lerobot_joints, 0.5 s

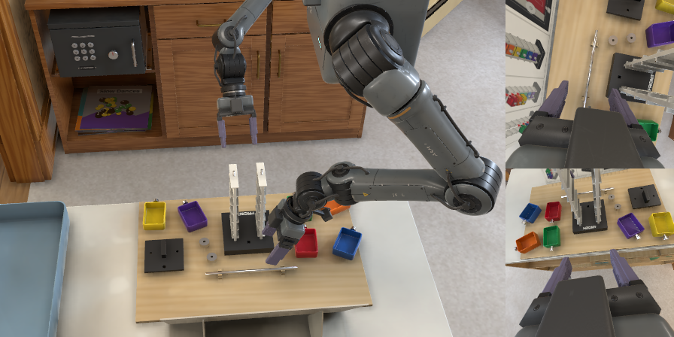R joints 1 54 -48 108 -46 -4 11, 244 -131 156, -4 71 -71, 100 6 0, 74. L joints -48 20 -24 121 24 -45 8, 193 202 120, 41 0 -91, -1 -100 0, 78. Torso joints 677. Base. Camera 352 1223 1449, -8 -69 -72, -100 9 1
{"right_j1.pos": 1.4, "right_j2.pos": 53.8, "right_j3.pos": -47.5, "right_j4.pos": 108.3, "right_j5.pos": -45.5, "right_j6.pos": -4.1, "right_j7.pos": 10.9, "right_grip.pos": 79, "left_j1.pos": -47.9, "left_j2.pos": 20.1, "left_j3.pos": -24.1, "left_j4.pos": 121.0, "left_j5.pos": 24.5, "left_j6.pos": -45.5, "left_j7.pos": 7.9, "left_grip.pos": 83, "t1.pos": 677.0, "forward.pos": 0.0, "left.pos": 0.0, "turn_left.pos": 0.0}

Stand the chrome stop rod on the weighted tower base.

{"right_j1.pos": 1.4, "right_j2.pos": 53.8, "right_j3.pos": -47.5, "right_j4.pos": 108.3, "right_j5.pos": -45.5, "right_j6.pos": -4.0, "right_j7.pos": 10.9, "right_grip.pos": 79, "left_j1.pos": -35.7, "left_j2.pos": 9.6, "left_j3.pos": -13.7, "left_j4.pos": 116.8, "left_j5.pos": 5.8, "left_j6.pos": -77.3, "left_j7.pos": 10.8, "left_grip.pos": 34, "t1.pos": 677.0, "forward.pos": 0.0, "left.pos": 0.0, "turn_left.pos": 0.0}
